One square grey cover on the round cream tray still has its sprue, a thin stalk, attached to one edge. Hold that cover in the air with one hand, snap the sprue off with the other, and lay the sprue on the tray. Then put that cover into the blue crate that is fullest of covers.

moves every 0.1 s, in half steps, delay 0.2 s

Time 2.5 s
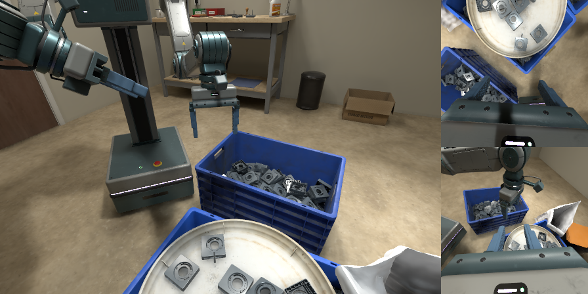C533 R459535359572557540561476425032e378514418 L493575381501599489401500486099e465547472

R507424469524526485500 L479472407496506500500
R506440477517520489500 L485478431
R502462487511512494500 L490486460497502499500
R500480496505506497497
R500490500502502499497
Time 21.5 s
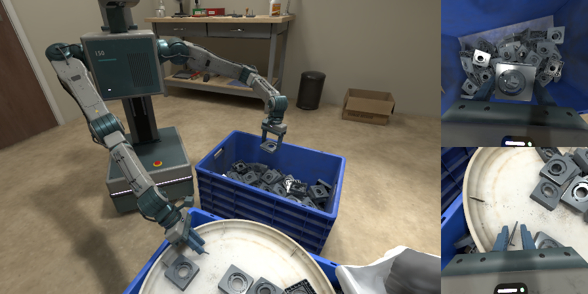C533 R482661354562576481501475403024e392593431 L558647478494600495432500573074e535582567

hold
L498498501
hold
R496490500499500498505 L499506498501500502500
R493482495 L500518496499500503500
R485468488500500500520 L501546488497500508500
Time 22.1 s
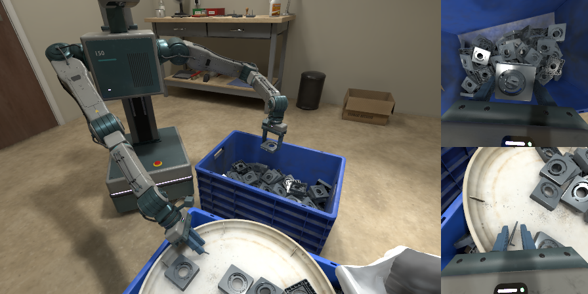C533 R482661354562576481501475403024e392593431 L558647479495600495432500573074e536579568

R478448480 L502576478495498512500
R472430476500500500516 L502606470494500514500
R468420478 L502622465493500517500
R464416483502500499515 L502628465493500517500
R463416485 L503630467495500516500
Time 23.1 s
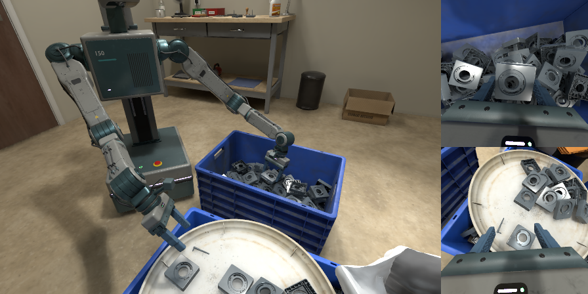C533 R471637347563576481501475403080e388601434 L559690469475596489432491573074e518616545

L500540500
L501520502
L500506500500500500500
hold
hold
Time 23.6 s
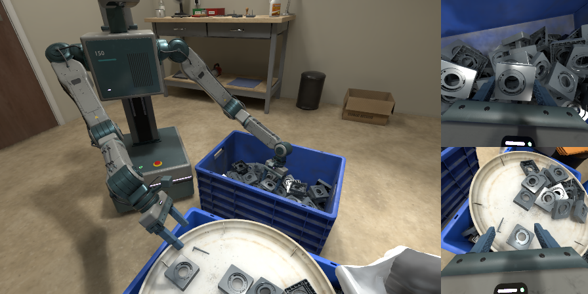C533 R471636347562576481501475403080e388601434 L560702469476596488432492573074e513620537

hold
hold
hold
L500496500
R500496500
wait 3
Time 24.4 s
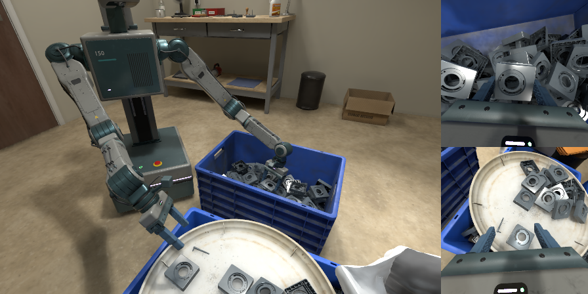C533 R471636347563576481501475403080e388601434 L560702469475596489432491573074e513620537

L500496500500500500522
hold
hold
hold
L498496501
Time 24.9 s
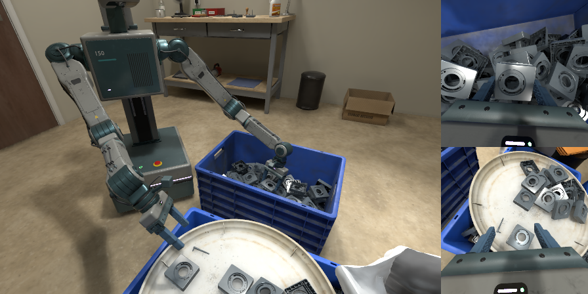C533 R471636347563576481501475403080e388601434 L560702468475596489432491573082e514620536

hold
R498498501 L498494501
L500482500
L500466500
L500438500
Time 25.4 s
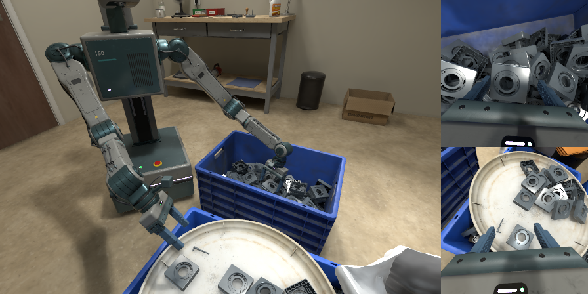C533 R471636347563576481501475403080e388601434 L560702468475596489432491573096e513620537

L498412501
L498392501
L498384501
L498380501
L500380500
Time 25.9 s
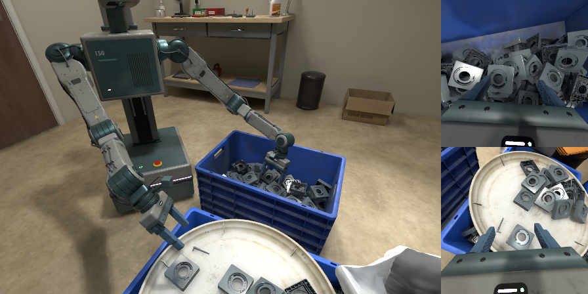C533 R471636347563576481501475403080e388601434 L560687468476596489432492573096e517616543

L498382501
L498390501
L498410501
L498436501
L498464501
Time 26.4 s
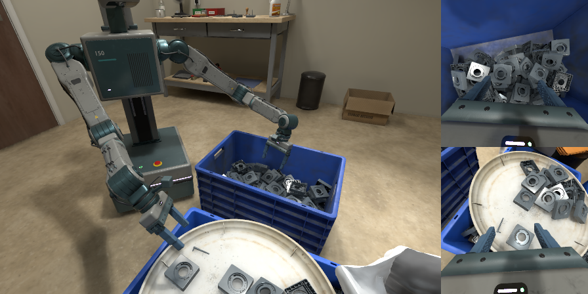C533 R471636347563576481501475403080e388601434 L560662468476596489432492573096e526605552

hold
hold
hold
hold
hold
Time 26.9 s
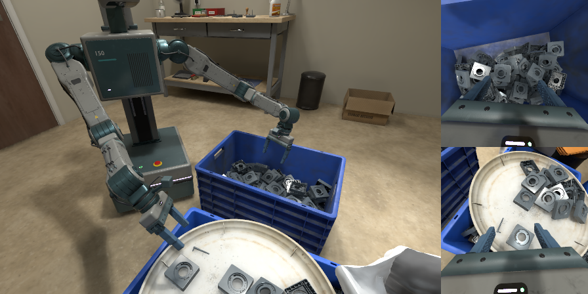C533 R471636347563576481501475403080e388601434 L560656468475596489432491573096e529601554

hold
hold
hold
hold
hold
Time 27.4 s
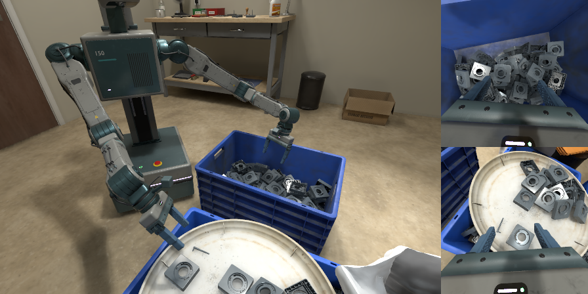C533 R471636347563576481501475403080e388601434 L560656469475596489432491573096e529601554

done
